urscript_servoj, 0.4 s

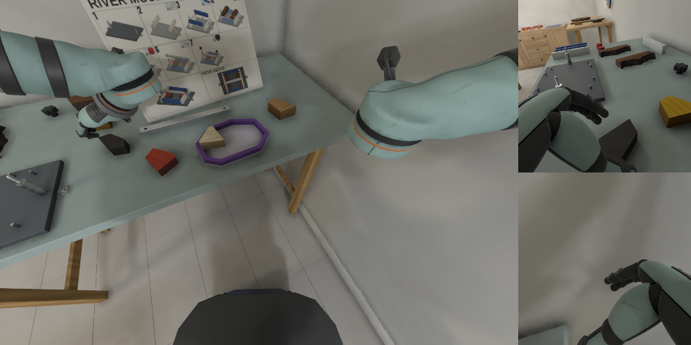R joints 143 70 -121 136 -163 132 -24, 505 -283 143, 81 -14 -57, -17 -99 0, 81, tips 13 -10 103, 18 89 104, 3 90 105. L joints 128 67 -118 105 -146 130 -35, 555 353 79, 49 33 -80, 56 -83 0, 63, tips 13 -2 105, 18 -77 105, 4 -78 105. Torso joints 149. Base. Camera 207 -2 367, 57 -2 -82, -2 -100 1
servoj([2.4981, 1.2216, -2.1130, 2.3707, -2.8364, 2.3090, -0.4241]) # right
rq_move(0) # right
set_thumb([0.013, -0.010, 0.103]) # right
set_index([0.018, 0.089, 0.104]) # right
set_middle([0.003, 0.090, 0.105]) # right
servoj([2.2402, 1.1625, -2.0536, 1.8309, -2.5432, 2.2649, -0.6095]) # left
rq_move(55) # left
set_thumb([0.013, -0.002, 0.105]) # left
set_index([0.018, -0.077, 0.105]) # left
set_middle([0.004, -0.078, 0.105]) # left
set_torso([0.149])
set_base([0.000, 0.000, 0.0000])

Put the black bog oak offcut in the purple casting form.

servoj([2.4993, 1.2227, -2.1131, 2.3723, -2.8363, 2.3097, -0.4242]) # right
servoj([2.1670, 1.0713, -2.0961, 1.6057, -2.4869, 2.3996, -0.5041]) # left
rq_move(56) # left
set_base([0.000, 0.000, -0.0004])
